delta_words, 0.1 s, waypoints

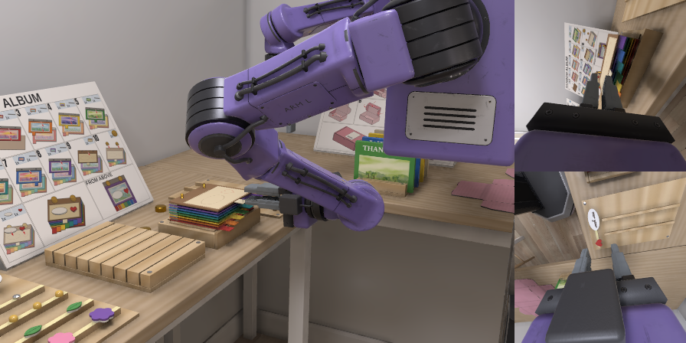R 52 247 1291, 0 100 0, -89 0 46, 40. L -4 340 1088, -87 7 49, 6 100 -3, 13. Base. Camera 400, 0 26 97, 100 -1 0

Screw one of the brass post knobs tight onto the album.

R right 0 tipaway 0 L left 1 up 21 near 1 tipnear 3 tipright 7 open 2 B500500501
